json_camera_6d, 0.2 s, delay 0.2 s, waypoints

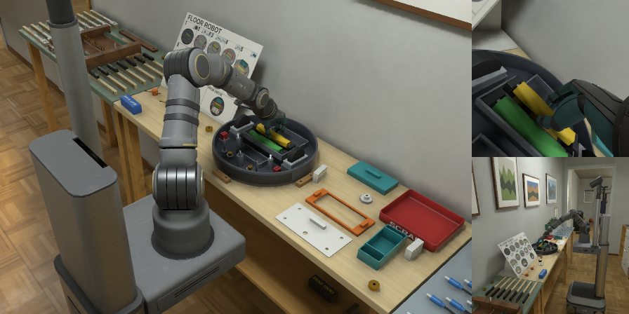R 119 -74 1558, -2 78 63, 74 -41 54, 21, tips 13 21 104, 18 54 105, 3 55 105. Base. Camera 922, 1 -81 -59
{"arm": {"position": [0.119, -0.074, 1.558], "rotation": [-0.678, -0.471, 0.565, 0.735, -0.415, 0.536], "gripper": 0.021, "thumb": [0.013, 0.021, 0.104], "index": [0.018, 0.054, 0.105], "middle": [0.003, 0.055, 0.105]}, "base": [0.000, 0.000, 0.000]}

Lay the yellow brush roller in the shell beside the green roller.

{"arm": {"position": [0.119, -0.074, 1.558], "rotation": [-0.671, -0.471, 0.573, 0.741, -0.405, 0.535], "gripper": 0.024, "thumb": [0.013, 0.020, 0.105], "index": [0.018, 0.056, 0.106], "middle": [0.003, 0.056, 0.105]}, "base": [0.000, -0.001, 0.000]}
